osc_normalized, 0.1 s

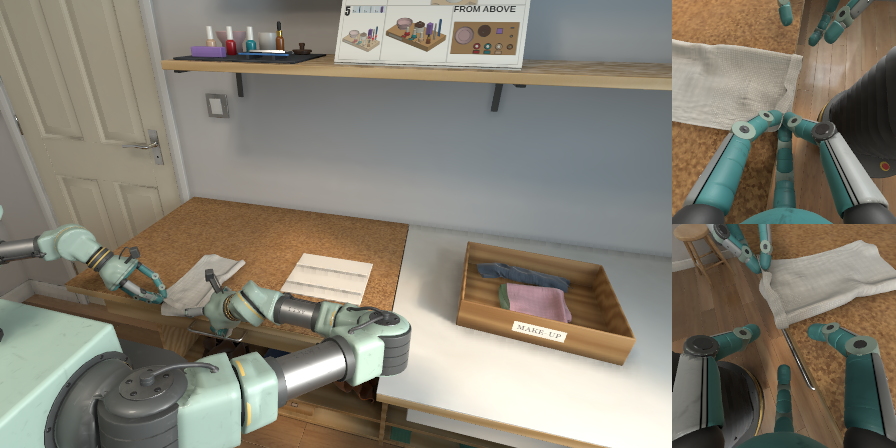R 437 -8 23, 31 76 -57, 69 -60 -41, 62, tips 0 -39 146, 34 19 147, -34 19 146. L 453 147 30, 17 -70 -70, -81 -50 30, 0, tips 0 6 148, 8 -6 150, -7 -3 148. Base. Camera -168 -501 666, 85 23 -47, 26 -97 1

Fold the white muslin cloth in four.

[0.000, 0.000, 0.000, 0.000, 0.000, 0.000, 0.13, 0.000, 0.000, 0.000, 0.000, 0.000, 0.000, 0.000, 0.000, 0.000, -0.009, 0.002, -0.007, 0.018, -0.065, -0.051, 0.88, 0.000, 0.000, 0.000, 0.000, 0.000, 0.000, 0.000, 0.000, 0.000, 0.000, 0.000, 0.000]
